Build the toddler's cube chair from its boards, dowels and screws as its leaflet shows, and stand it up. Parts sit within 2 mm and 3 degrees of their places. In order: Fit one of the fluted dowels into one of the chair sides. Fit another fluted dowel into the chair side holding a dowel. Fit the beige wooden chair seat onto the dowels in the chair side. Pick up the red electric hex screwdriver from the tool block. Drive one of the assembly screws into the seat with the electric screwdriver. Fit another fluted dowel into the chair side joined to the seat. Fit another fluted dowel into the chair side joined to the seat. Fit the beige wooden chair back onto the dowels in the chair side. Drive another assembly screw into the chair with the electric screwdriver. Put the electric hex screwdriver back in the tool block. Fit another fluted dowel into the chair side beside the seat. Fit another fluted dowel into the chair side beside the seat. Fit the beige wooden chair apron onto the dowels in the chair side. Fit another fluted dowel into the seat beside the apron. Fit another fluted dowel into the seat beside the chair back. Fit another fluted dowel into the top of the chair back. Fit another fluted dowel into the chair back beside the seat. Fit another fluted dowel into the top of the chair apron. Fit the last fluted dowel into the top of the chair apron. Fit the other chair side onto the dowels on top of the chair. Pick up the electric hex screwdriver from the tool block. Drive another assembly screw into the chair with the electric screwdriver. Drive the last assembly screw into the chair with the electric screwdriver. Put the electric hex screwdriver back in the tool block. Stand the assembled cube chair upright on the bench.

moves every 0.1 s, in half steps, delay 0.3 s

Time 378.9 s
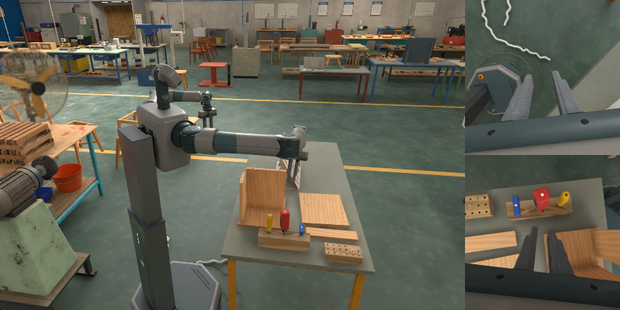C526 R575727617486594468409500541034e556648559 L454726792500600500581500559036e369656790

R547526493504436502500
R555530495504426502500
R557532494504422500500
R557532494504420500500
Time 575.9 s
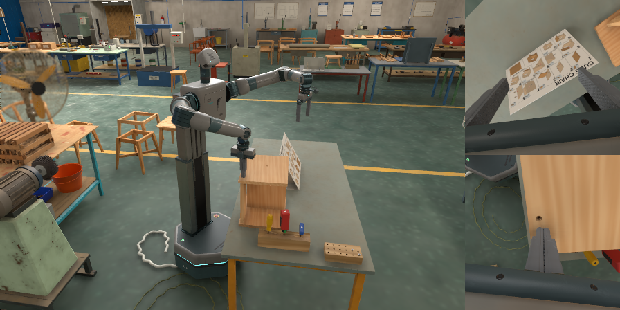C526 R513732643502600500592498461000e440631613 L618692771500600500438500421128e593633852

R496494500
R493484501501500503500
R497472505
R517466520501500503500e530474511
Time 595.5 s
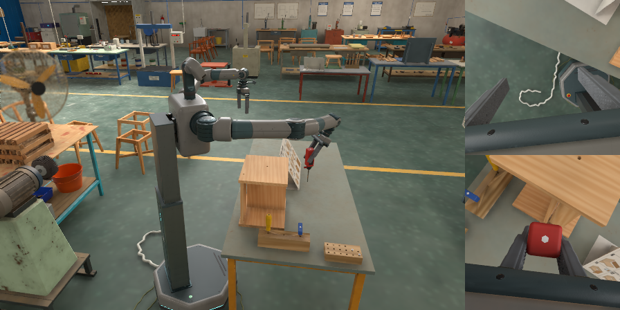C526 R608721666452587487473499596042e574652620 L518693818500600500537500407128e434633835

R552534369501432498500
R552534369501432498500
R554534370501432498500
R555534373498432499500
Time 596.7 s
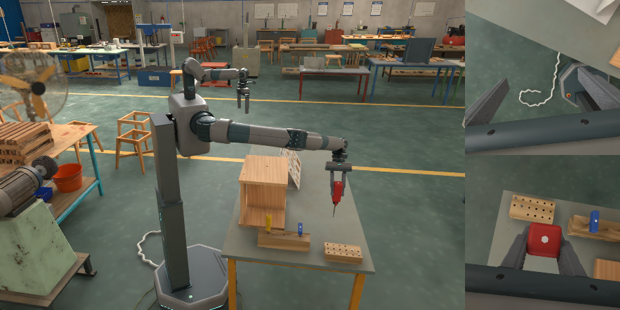C526 R636741601496587451400500510042e571654592 L518692817500600500537500407128e434633835

R553534385501434498500
R550532391501436498500
R543534405501444498500
R534536425501456498500
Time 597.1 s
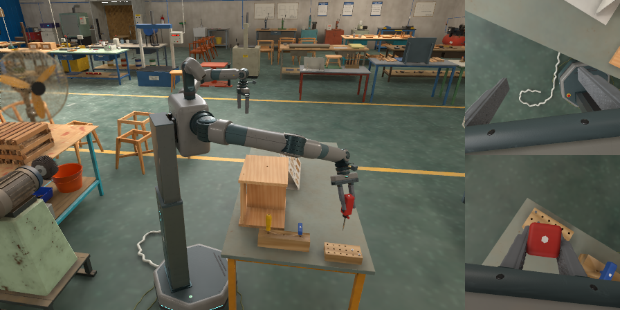C526 R646747581515587453404500470042e566655577 L518692817500600500537500407128e434633835

R520536456499474497500
R510530480499488497500
R501520498
hold
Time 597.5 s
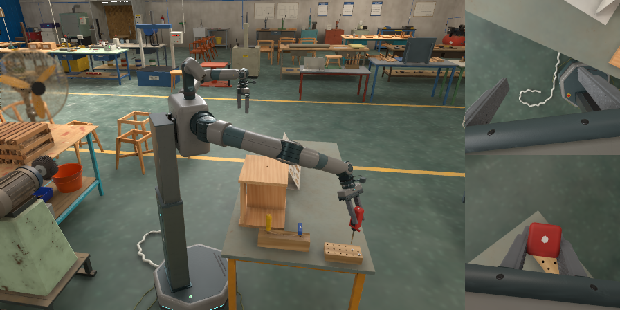C526 R653754565529587461419501442042e560658566 L518692817500600500537500407128e434633835

R495498502500500500500
hold
hold
hold
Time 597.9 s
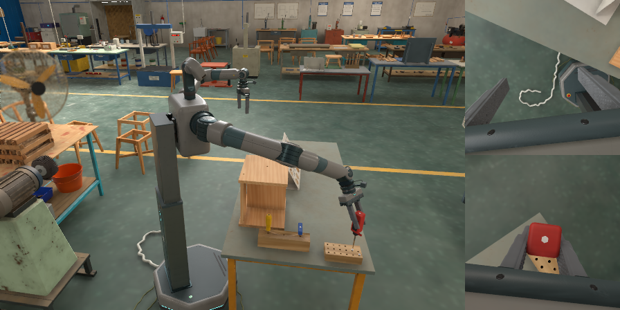C526 R654758564531587461420501439042e560661566 L518693817500600500537500407128e434633835

R497496501
hold
R497496505
hold
hold
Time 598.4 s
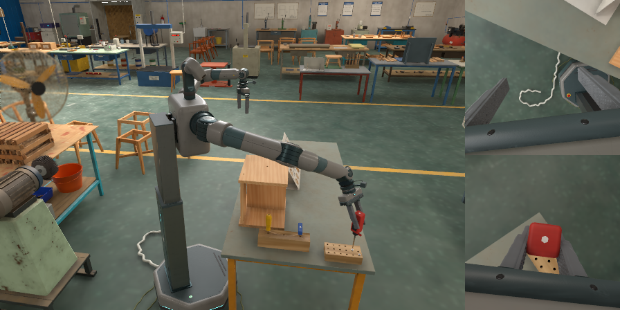C526 R654758563531587461420501439042e560661566 L518692817500600500537500407128e434633835

hold
hold
R496500498
R496504495
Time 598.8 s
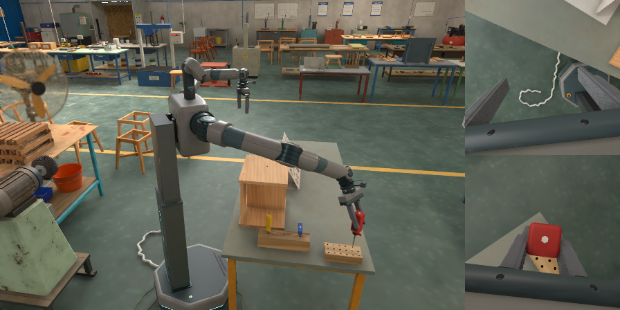C526 R654758564531587461420501439042e560661566 L518692817500600500537500407128e434633835

R496510495
R495512497
R496514500
R496512500
R496516500
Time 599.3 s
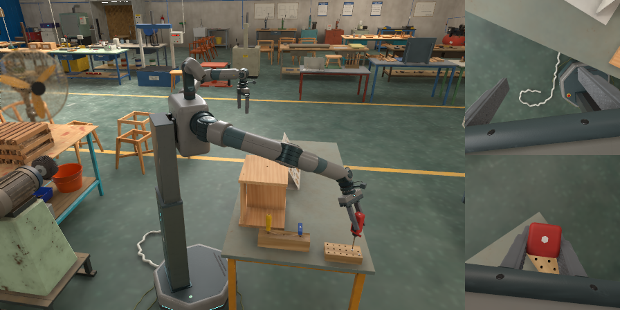C526 R654760563531587461420501440042e560662566 L518692817500600500537500407128e434633835

R498518499
R498522499
R498528499
hold
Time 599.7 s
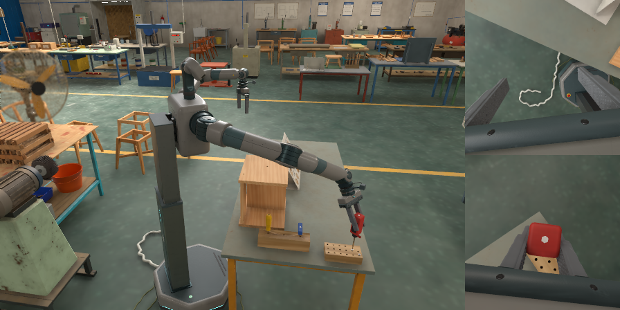C526 R654761563531587461420501439042e560663567 L517692817500600500537500407128e434633835

hold
hold
hold
hold
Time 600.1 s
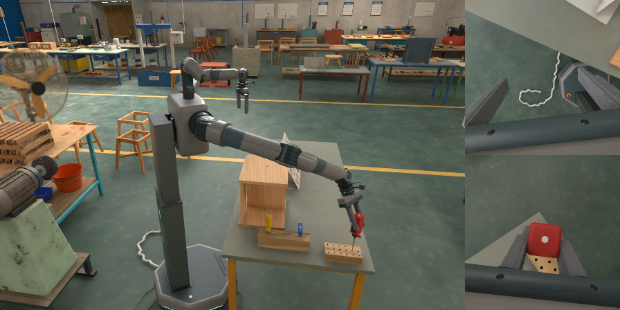C526 R653761564531586460421501439042e561663568 L517693818500600500537500407128e435633835

hold
hold
hold
hold
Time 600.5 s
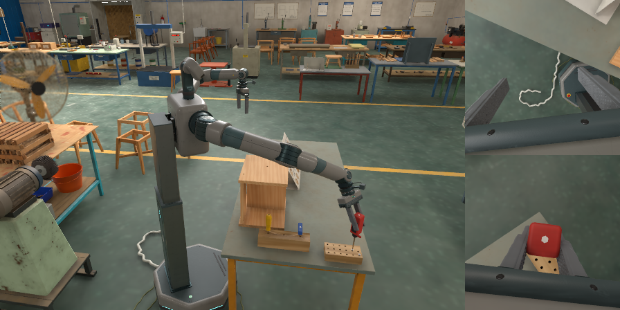C526 R654761564531586460420501440042e561664568 L517693818500600500537500407128e435633835

hold
hold
hold
R497520496
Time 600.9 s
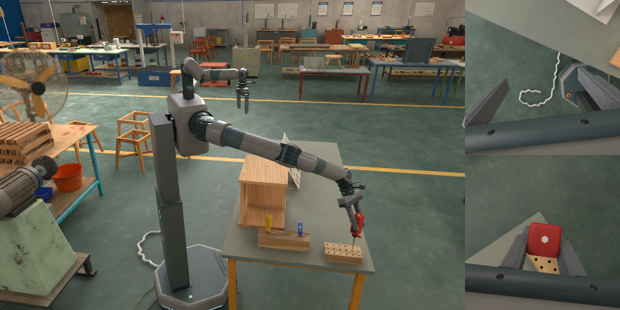C526 R654761564531586460420501439042e561664568 L517693818500600500537500407128e435633835

R497510496
R497494496
R497478496
R496460498
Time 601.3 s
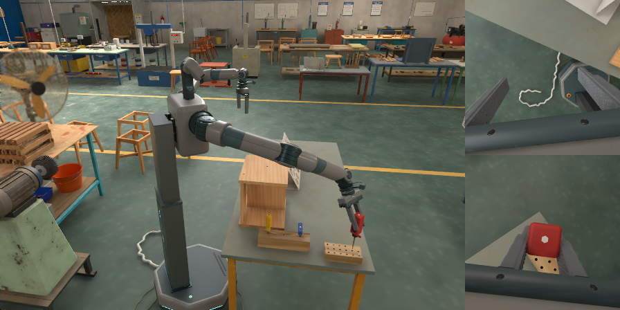C526 R654761564531586460420501439042e561664568 L517693818500600500537500407128e435633835

R494442499
R493428501
R493426501
R497436501
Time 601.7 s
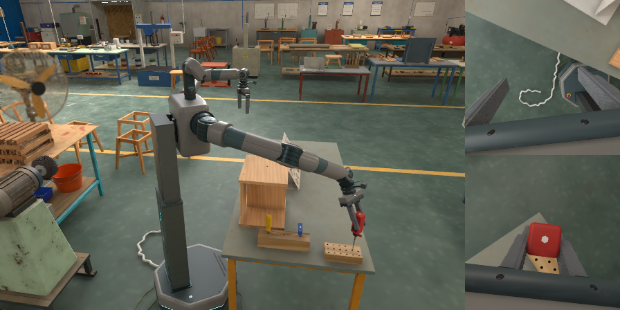C526 R654758563531587461420501439042e560662566 L518692817500600500537500407128e434633835

R498456499e504476502
R499474502
hold
hold
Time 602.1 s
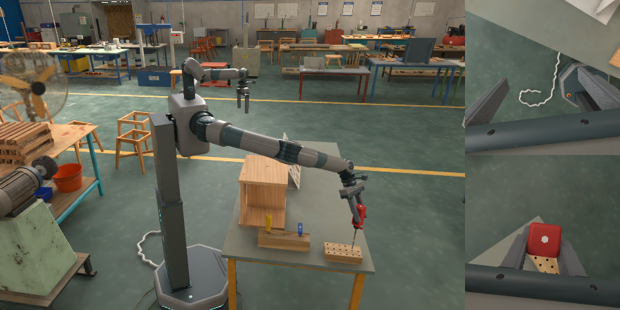C526 R653747563531587461420501439042e558656562 L517692817500600500537500407128e434633835

hold
hold
hold
R490490506500502500500
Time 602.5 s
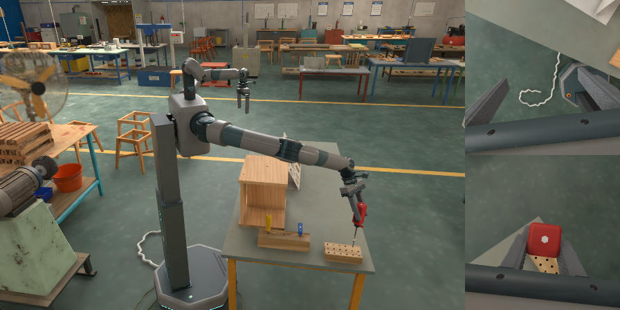C526 R654745563531587461420501439042e558654562 L518692817500600500537500407128e434633835

R480480517500504500500
R462462534500508500500
R446448551500512500500
R433434564500516500500
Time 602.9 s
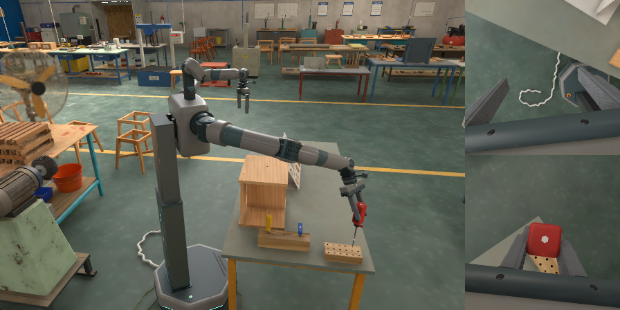C526 R653745564530587461420501440042e558653562 L518692817500600500537500407128e434633835

R424426573500518500500
R419422578499518502500
R417422578501520503500
R417422578501520503500
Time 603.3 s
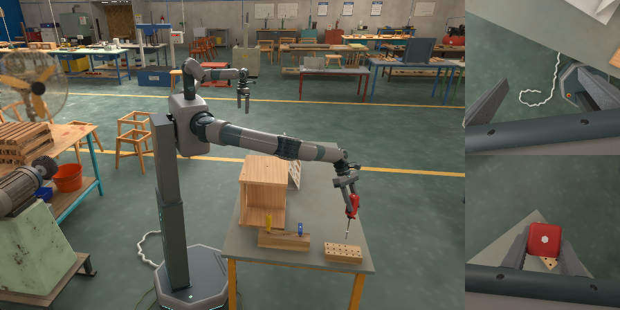C526 R645736572528587459416501446042e556649559 L518692817500600500537500407128e434633835

R417422578499520502500
R417420581499520502500e512464524
R416420580499520502500e514458530
R417420581500520500500
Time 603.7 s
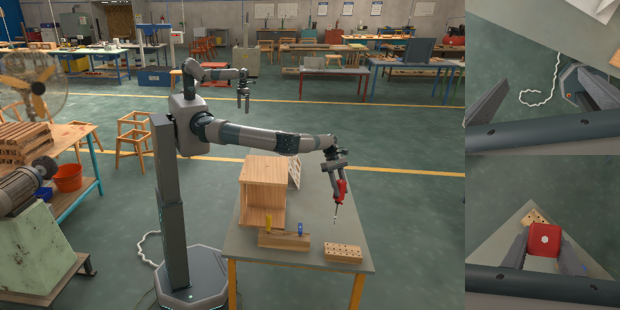C526 R631724586523587456411501455042e555643558 L518692817500600500537500407128e434633835

R416420580500520500500
R417422581499520502500
R417422581499520502500e519448550
R417422581499520502500e514422559
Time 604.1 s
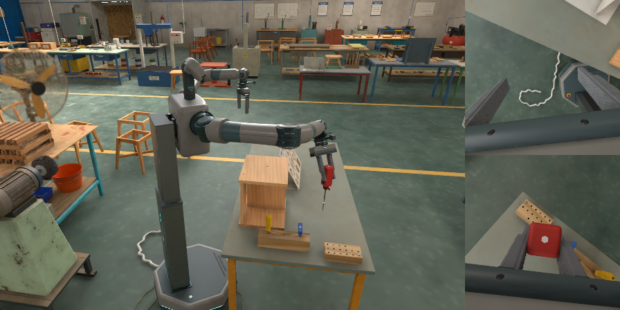C526 R618711599518587454406501465042e557637561 L518692817500600500537500407128e434633835

R416420580499520502500e510410564
R416420580499520502500e505406568
R416420580501520503500e502410571
R416420580502520501500e499416572
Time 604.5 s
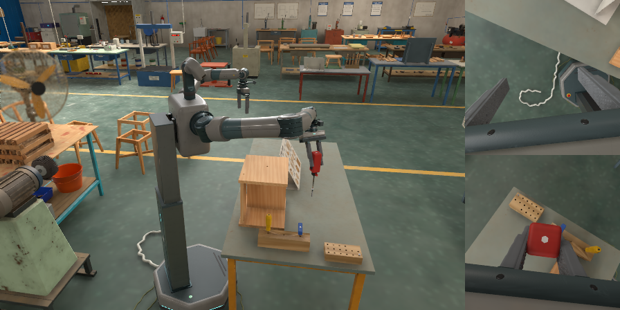C526 R604698613513587452403501476042e559628568 L518692817500600500537500407128e434633835

R416420580500520500500e492410577
R416422580500520500500e491416579
R416424580499520502500e490426580
R413438585499522502500e494444580
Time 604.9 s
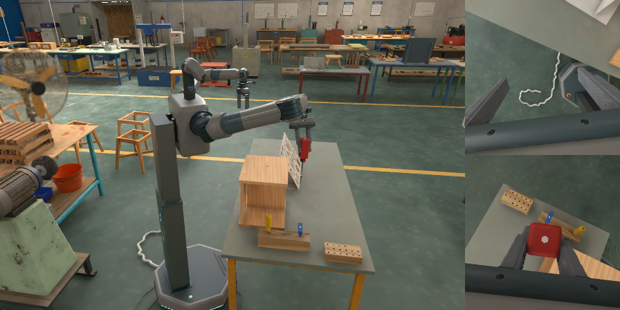C526 R591685627507587451401501487042e559613579 L518692818500600500537500407128e434633835

R408454590499522502500e499456585
R405476593500522500500e502466591
R401496595502522501500e503474594
R401508595501524503500e503482598
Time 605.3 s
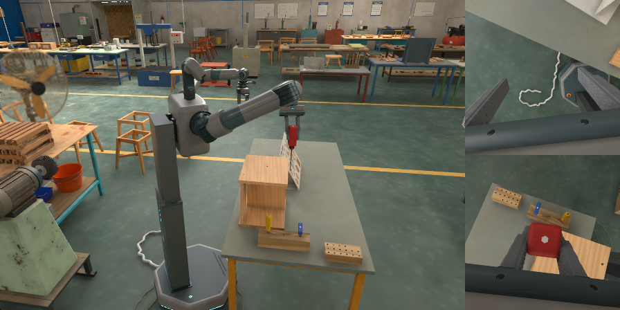C526 R577674641501587450400501499042e557600591 L517693818500600500537500407128e434633835

R401514595501524503500e502488600
R410520586501522503500e503494594
R424526573502518501500
R449532546502512501500
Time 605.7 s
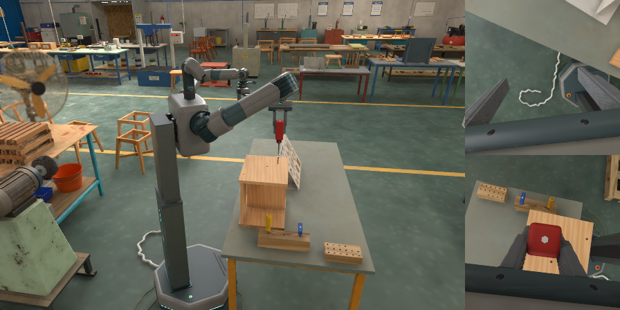C526 R561673658494586450401501512042e557594606 L518693818500600500537500407128e434633835

R473532522
R491524504
hold
hold
